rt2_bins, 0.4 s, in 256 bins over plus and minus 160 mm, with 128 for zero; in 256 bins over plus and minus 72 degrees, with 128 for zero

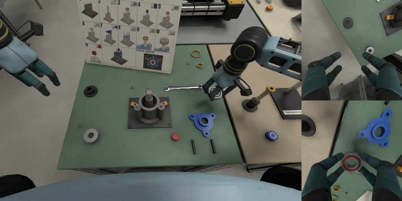R 416 -258 69, 1 0 -100, -39 92 -1, 35, tips 19 -26 130, 19 26 130, -19 25 130, -19 -26 131. L 369 290 216, 0 0 -100, -50 -87 0, 48, tips 19 32 131, 19 -32 131, -19 -32 131, -19 32 131. Base. Camera 119 -2 540, 49 -1 -87, -3 -100 0

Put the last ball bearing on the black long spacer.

0 119 180 172 128 129 131 208 128 128 128 128 128 128 128 128 128 128 128 128 128 128 128 128 128 128 144 128 128 128 128 128 128 128 128 128 128 128 128 128 128 128
